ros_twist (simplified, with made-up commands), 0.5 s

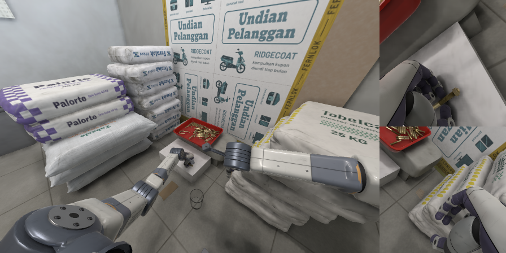R 516 67 385, 0 0 -100, 100 0 0, 24, tips 15 27 124, 24 66 125, 6 66 125, -10 40 66, -22 39 59. L 670 359 92, 1 0 -100, -100 10 -1, 6, tips 18 -28 106, 19 -55 108, 6 -43 75, -10 -40 66, -22 -39 60. Base. Head 30 34. Camera 127 44 849, 72 41 -55, 50 -87 0

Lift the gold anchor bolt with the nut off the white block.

right_twist: {linear: {x: 0.000, y: 0.000, z: 0.000}, angular: {x: 0.00, y: 0.00, z: 0.00}}
right_gripper: {position: 0.023}
right_thumb: {thumb_x: 0.000, thumb_y: 0.000, thumb_z: 0.000}
right_index: {index_x: 0.000, index_y: 0.000, index_z: 0.000}
right_middle: {middle_x: 0.000, middle_y: 0.000, middle_z: 0.000}
right_ring: {ring_x: 0.000, ring_y: 0.000, ring_z: 0.000}
right_little: {little_x: 0.000, little_y: 0.000, little_z: 0.000}
left_twist: {linear: {x: 0.000, y: 0.000, z: 0.000}, angular: {x: 0.00, y: 0.00, z: 0.00}}
left_gripper: {position: 0.000}
left_thumb: {thumb_x: 0.000, thumb_y: -0.017, thumb_z: -0.004}
left_index: {index_x: 0.002, index_y: 0.007, index_z: -0.006}
left_middle: {middle_x: 0.001, middle_y: 0.000, middle_z: -0.009}
left_ring: {ring_x: 0.000, ring_y: 0.000, ring_z: -0.006}
left_little: {little_x: 0.002, little_y: 0.000, little_z: -0.007}
cmd_vel: {linear: {x: 0.000, y: 0.000}, angular: {z: 0.000}}
head: {pan: 0.00, tilt: 0.00}
